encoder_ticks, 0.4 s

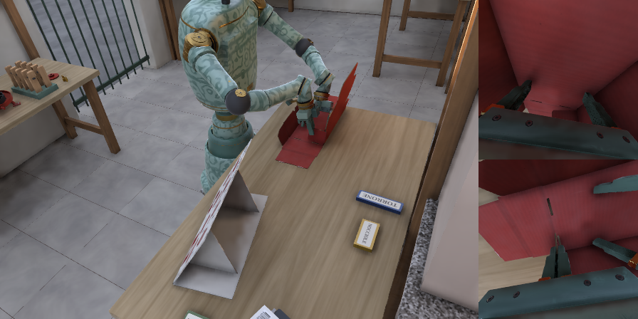R joints 76 34 -88 98 86 -93 96, 514 -142 62, 23 0 -97, 1 100 0, 2. L joints 58 13 -69 75 90 -75 -18, 493 -48 18, 0 -51 -86, 100 0 0, 100. Torso joints 314. Base. Camera 925 -1324 978, -43 64 -64, 87 48 -10
2908,2430,1052,3167,3023,988,3140,2,2707,2193,1260,2906,3070,1193,1845,100,314,0,0,2048

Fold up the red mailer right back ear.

2867,2405,1049,3097,2999,1032,3082,3,2703,2183,1258,2883,3064,1200,1836,100,313,0,0,2048
